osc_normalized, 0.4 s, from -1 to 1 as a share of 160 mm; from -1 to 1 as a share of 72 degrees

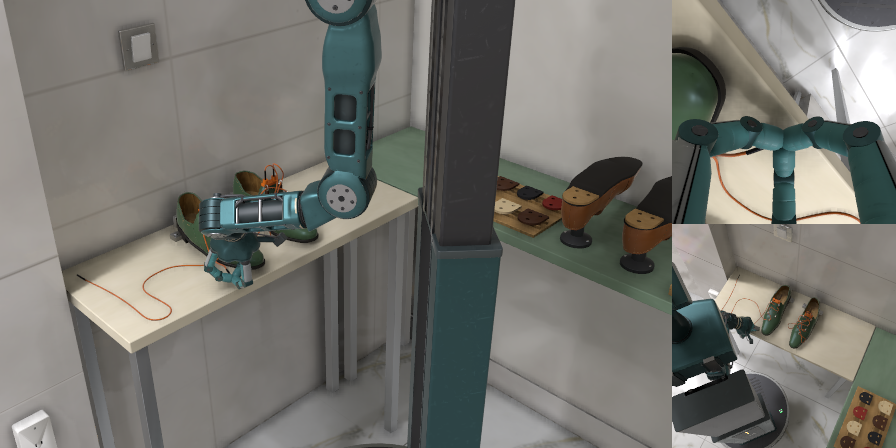R 305 -180 15, 10 -21 -97, 45 88 -14, 0, tips 0 -8 137, 5 3 138, -8 5 137. Base. Camera 149 1215 934, -4 -87 -49, -100 5 -1

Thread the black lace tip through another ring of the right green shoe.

[0.016, -0.046, -0.048, -0.002, 0.003, 0.003, 0.99, 0.000, -0.038, 0.018, 0.041, 0.020, 0.032, -0.043, 0.026, 0.025, 0.000, 0.000, 0.000]
